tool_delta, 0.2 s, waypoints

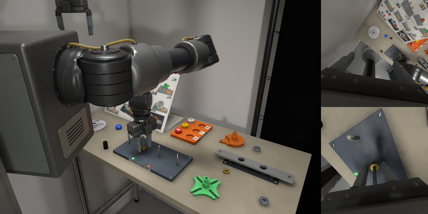R -82 551 799, 0 100 0, 79 0 62, 39. L -340 116 972, 0 100 0, 99 0 -17, 110. Base. Camera 586, -1 42 91, 100 2 0

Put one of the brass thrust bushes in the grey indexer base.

R500500500500500500501 L500500500
